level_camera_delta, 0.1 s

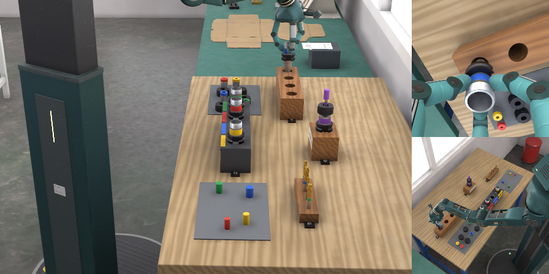R 267 696 2179, 0 100 -1, -80 0 -60, 24, tips 0 -21 152, 18 10 151, -17 10 152. Base. Camera 849, 0 42 91, 100 1 0

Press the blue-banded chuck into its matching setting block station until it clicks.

R498454493500500500497t500532479i463479469m539477466 B500500500
